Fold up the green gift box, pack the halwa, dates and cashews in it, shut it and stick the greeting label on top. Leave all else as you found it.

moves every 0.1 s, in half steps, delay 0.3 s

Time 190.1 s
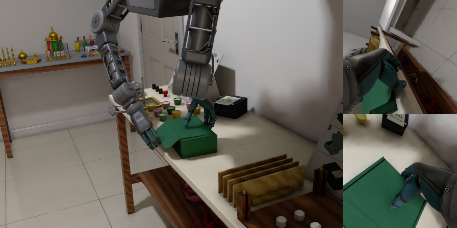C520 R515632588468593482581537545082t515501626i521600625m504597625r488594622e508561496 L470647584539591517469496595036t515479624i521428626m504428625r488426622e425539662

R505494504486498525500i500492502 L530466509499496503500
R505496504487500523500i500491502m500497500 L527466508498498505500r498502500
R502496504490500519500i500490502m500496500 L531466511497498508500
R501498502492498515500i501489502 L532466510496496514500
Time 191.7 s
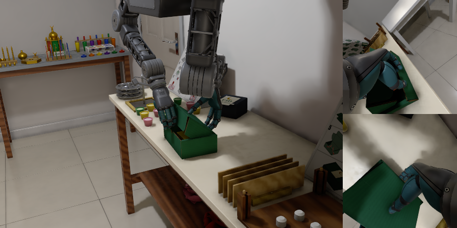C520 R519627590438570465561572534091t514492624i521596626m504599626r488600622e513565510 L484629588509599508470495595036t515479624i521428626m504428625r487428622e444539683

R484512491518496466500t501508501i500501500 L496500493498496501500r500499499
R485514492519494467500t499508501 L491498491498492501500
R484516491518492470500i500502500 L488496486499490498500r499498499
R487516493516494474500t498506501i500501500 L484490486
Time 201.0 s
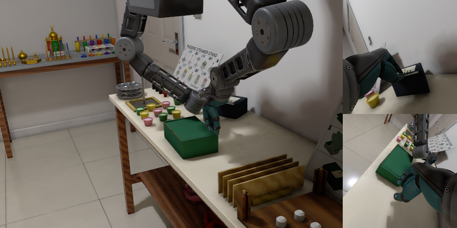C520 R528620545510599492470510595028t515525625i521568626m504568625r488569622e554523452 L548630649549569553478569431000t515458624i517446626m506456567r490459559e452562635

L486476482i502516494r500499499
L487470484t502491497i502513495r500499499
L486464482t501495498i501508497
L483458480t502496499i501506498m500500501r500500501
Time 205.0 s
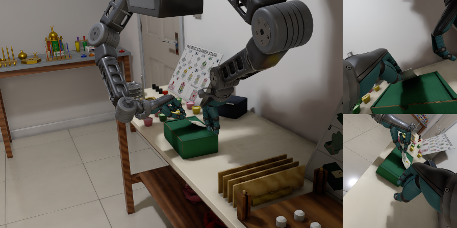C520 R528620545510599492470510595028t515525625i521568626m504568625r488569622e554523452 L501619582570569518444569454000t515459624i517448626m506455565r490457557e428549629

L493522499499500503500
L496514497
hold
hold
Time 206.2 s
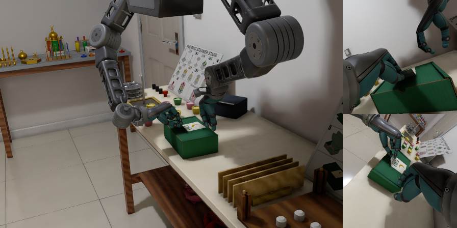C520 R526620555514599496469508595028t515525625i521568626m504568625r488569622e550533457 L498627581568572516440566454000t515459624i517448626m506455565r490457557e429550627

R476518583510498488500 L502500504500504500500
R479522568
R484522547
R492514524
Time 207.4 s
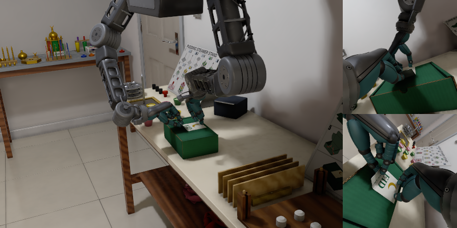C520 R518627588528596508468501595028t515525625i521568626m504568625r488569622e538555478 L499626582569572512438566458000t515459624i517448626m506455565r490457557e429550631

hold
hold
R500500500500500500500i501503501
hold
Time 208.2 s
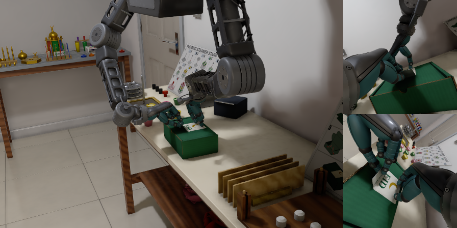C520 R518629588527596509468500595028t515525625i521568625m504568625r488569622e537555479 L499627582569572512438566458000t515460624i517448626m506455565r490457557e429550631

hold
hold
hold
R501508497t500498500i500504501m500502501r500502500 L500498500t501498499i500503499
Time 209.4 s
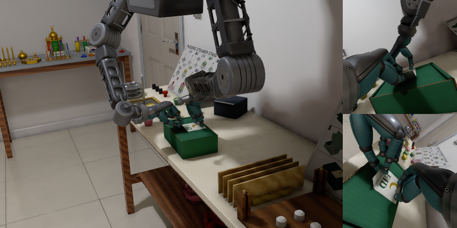C520 R518629588527596510468499595030t514525624i520569625m504571625r488571622e537555478 L499626582569572512438566458000t515465624i516446626m506455565r490457558e429549631

Rt501497501i501506502 Lt502503500m500500502
Rt501497501 Lt503501501m500500502
Ri501507502 L493498495t503500501
L488496495t503498501
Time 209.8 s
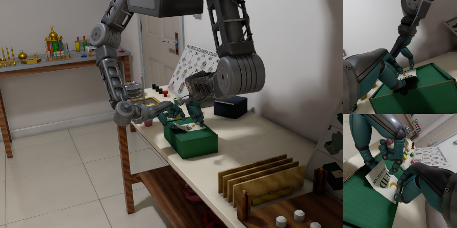C520 R518629588527596511468498595031t515524624i521569625m504571625r488571622e537555478 L499626583569572512438566458016t514477623i515435625m506457572r490459564e429549631

L482496491
Rt502498500i501508501 L467494488t503498500
L449494481498502501500
L432496479499506503500t502499500
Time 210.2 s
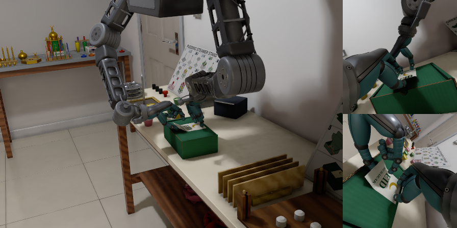C520 R518629588527596511468498595032t515523624i521569625m504571625r488571622e537555478 L498625582569572512438566458016t515477624i515435625m506457574r490460566e428549631

Rt499499501i500505501 L426502480500510504500t500498500
Rt499502500i500499500m500499500 L440526502500516504500t498497500
Rt499507499i499496500m500498500 L457546518499522507500
Rt500511497i499492498m500497499 L477560530499522507500
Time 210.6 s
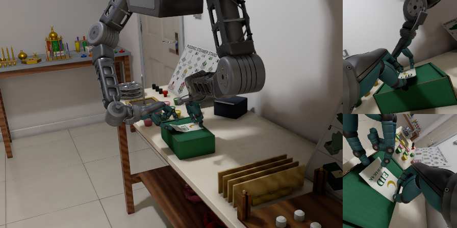C520 R517629588527596511468498595035t517522624i522572625m504571625r488571622e537555478 L492625580569572511438566458014t517475625i515434625m506457574r490460566e427548630

Rt500510498i500493499 L495562530499520507500
Rt500504500i500496500m500500499 L510550524500516504500
R507512492t500498501i500498500m500501500 L514532518500510504500
R499514489t500495501i500499500 L513516511499506503500
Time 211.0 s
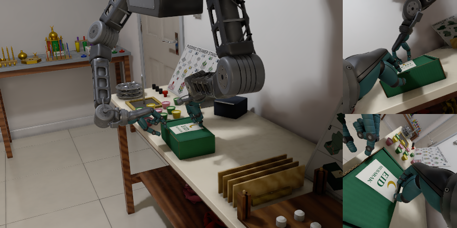C520 R517629588527596511468498595031t515525624i521572625m504569625r488571622e537555478 L480631580567574503430564466011t515472625i515434625m506457574r490460566e427548634

R489514488t500494501i501500500m500501501 Li499495501
R481514485t500494501m500501501 Li499493502
R475514484i501501501 L510502502i498492502
R474514484495500503500t501496501i501502501m500501500 Li498491502
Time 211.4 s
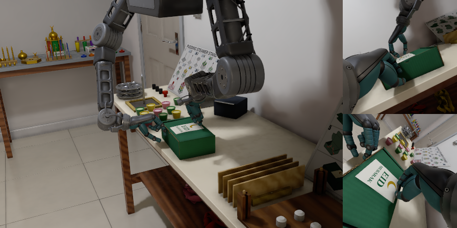C520 R517630588527596511468498595022t515531623i520569625m504569624r488571622e537555478 L480640585564577496425561474009t515472624i516439624m506457574r490460566e430550638

R474514484494500506500 L510502502i498490502
R474514484494500506500 Li498489502
R472514485494500506500 Li498488502
R472514485493500508500 Li498487502
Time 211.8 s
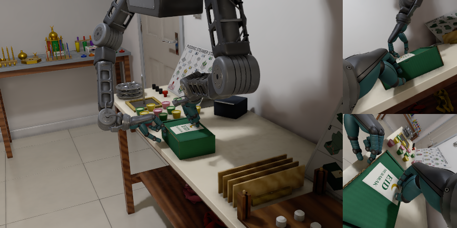C520 R514630587527596511468498595027t513527623i520567624m504570625r488571622e534554477 L480640585564577495425561474008t515472625i516440625m506457574r490460566e430550638

R472514485493500508500t502499500
R473514483493500508500 Li498486501
R474514484492498506500 Li497486501
R475514486492498506500 Li497486501
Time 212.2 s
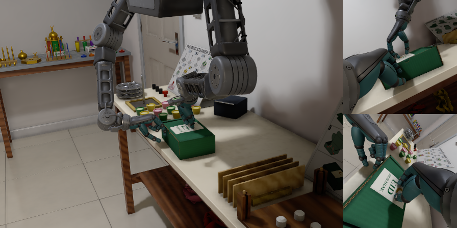C520 R508630585523597509469499595029t513525624i520567624m504570625r488571622e532554477 L480640585564577495425561474009t515472625i516439625m506457574r490460566e430550638

R475514486495500507500 Li497485502
R474514484495500507500
R474514484492500506500 Li497485502
R474514484492500506500
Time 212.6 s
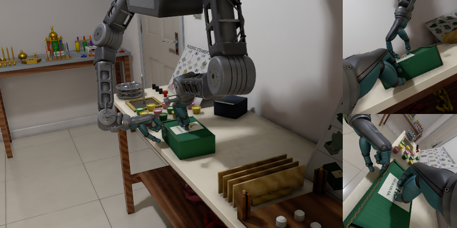C520 R503630583518598506469500595030t514524624i520567624m504570625r488571622e531555477 L480641584564577495425561474009t515472625i515438624m506456574r490460566e430550638

R475514486495500507500 Li498485502
R485514488496498505500 Li498484502
hold
Li497484502
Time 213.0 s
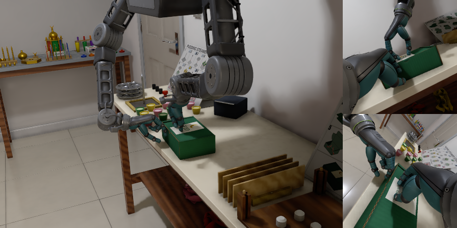C520 R498630582513599504469501595030t514524624i520567624m504570625r488571622e529554476 L480641584564577495425561474010t515471625i515436625m506456574r490460566e430550638

hold
Li498490501
Li499492500
L507498501t500502500i499491500
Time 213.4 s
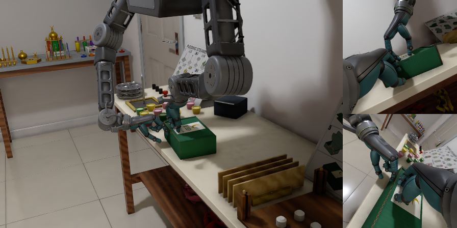C520 R495631581510599502469501595030t513524624i520568624m504570625r488571622e529554476 L481641585564577495425561474013t515472625i515431626m506456574r490460566e430550638

R504512495t501498501i500503501m500501500r500501500 L499498498i499492500
R507512496t501497501i500505501m500502500r500502500 L491498496
R510510497t501496501i500506501m500503500r500503500 L487498493i499495500
R511508499t501495501r500502500 L485498492i500499500
R511506499t501494501i500507501 L480496492i501507499
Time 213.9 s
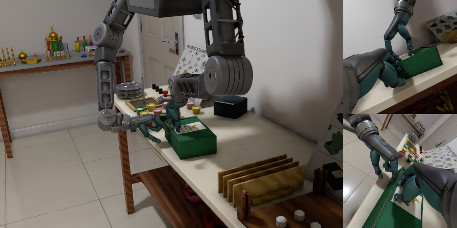C520 R495631581510599502468501595029t514525624i521568624m504570625r488571622e529554476 L480641585564577495425561474016t515473625i514428626m507456574r490460566e430550638

R511500499t501493501i500507501 L476494492i501509499
R508494498t500494500i500507501 L476490492i501508499
R504486500t500497500 L477486492
R500472500t500501500i501500500 L478482493
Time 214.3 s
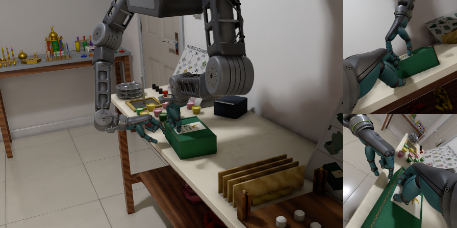C520 R496630580510599502468502595035t515522624i521571625m504573625r488574622e530555477 L476640583564577496425561474017t515473624i514426626m507457574r490460566e430550636

R500468500i500497500 L481482494
R500478500 L489488497
L497496499
R500500500
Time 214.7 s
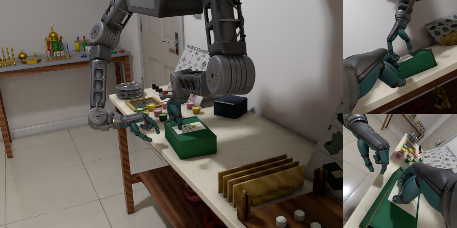C520 R497626580510599501468502595041t515518625i521576626m504573625r488574622e530554476 L472637582564577495425561474014t515473624i515432625m507457574r490460566e427549636

hold
R503496489500502500500t499493500i500508500m500508501r500508500 L497496508501502502500t500509500i500492500
R512484453497506499500t499482500i500519500m500517501r500518500 L493478533503512510500t500519500i500482500e475470563
R520470417497508499500m500517500r500517500 L488462558506524515500e466446611
R523464402497510499500 L485452571507530517500
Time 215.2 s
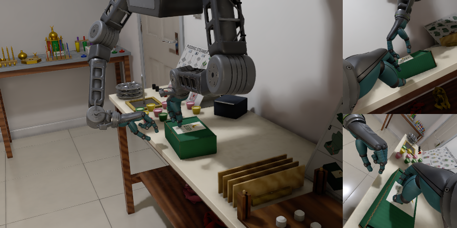C520 R497625580511599501468502595039t516520625i521574626m504573625r488574622e530553475 L471636581564577495425561474014t515473624i515432625m507457574r490460566e427548637

R524464399497510499500 L485450571505530518500
R524464399496510500500e529414426 L486450568505528518500
R523464402496510500500m500501500e533408435 L486452568505528518500t500501500
R526464403496510497500e535402441 L488452567505528518500
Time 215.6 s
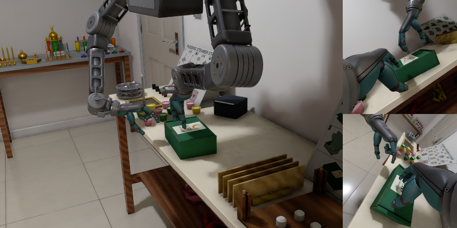C520 R500619566511599499473503596073t514503625i521592626m504591626r488591622e533544463 L468630591556582490417554487040t515491625i515415625m506457574r490460566e421539655

R521470412496510497500 L488456558504526516500
R510482447 L491474534503516510500
hold
R500500500
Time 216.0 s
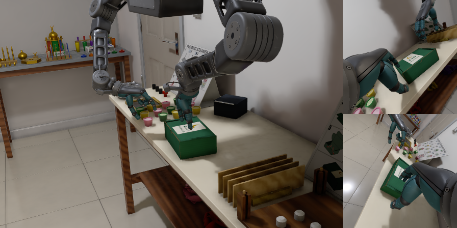C520 R505612546511599496480506598076t514501625i521592626m504592625r488592622e539525448 L465620605541590483410542506043t515493625i515414625m506457574r490460566e423523679

hold
hold
hold
hold
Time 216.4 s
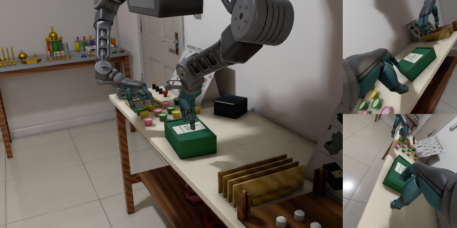C520 R507609539512599495483507598076t514501625i521592626m504592625r488592622e541518445 L464617609535592481409538513043t515493625i515414625m506457574r490460566e425518685

hold
hold
hold
hold
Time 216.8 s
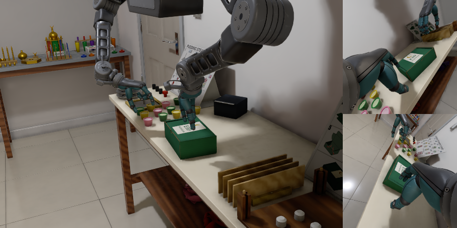C520 R507609539512599495483507598076t514501625i521592626m504592625r488592622e541518445 L464617609536591481409538513043t515493625i515414625m506457574r490460566e425518685

hold
hold
hold
hold
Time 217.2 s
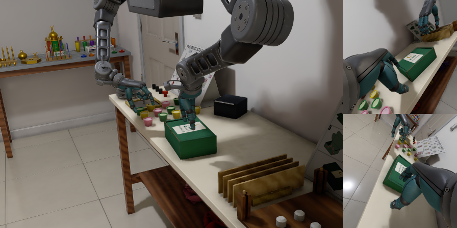C520 R507609539512599495483507598076t514501625i521592626m504592625r488592622e541518445 L464617609536591481409538513043t515493625i515414625m506457574r490460566e425518685

done
